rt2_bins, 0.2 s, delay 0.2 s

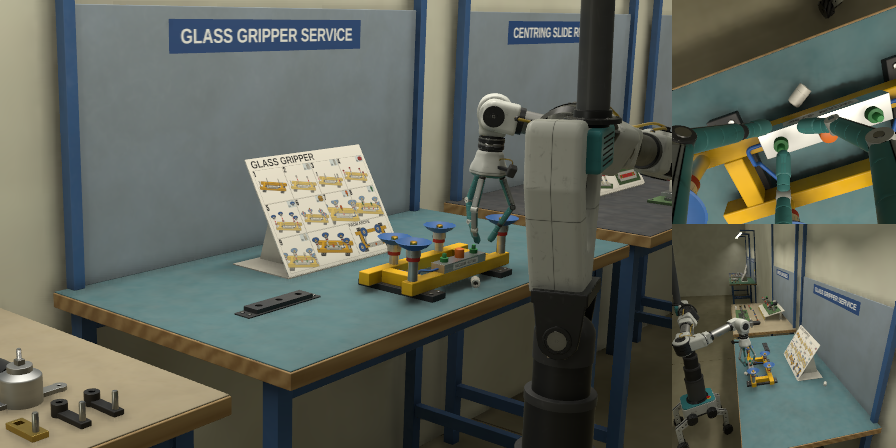R 305 -588 111, 6 0 -100, 92 40 5, 30, tips 0 -21 199, 19 11 200, -19 10 199. Base. Camera -273 1604 618, 39 -90 -21, -92 -40 2

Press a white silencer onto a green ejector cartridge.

0 124 134 121 131 116 101 211 128 128 128 128 128 128 128 128 128 128 128 128
